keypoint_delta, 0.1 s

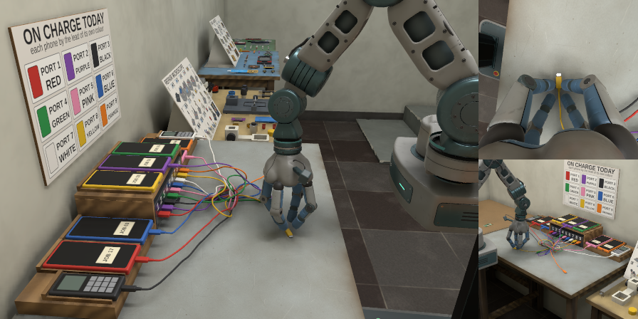R 111 499 750, 4 99 -14, -85 10 51, 22, tips 0 -21 158, 21 0 157, 0 20 157, -20 0 157. Base. Camera 530, 0 42 91, 100 0 0

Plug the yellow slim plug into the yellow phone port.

R500506500503501497496501501t500500500i500500500m500500500r500500500
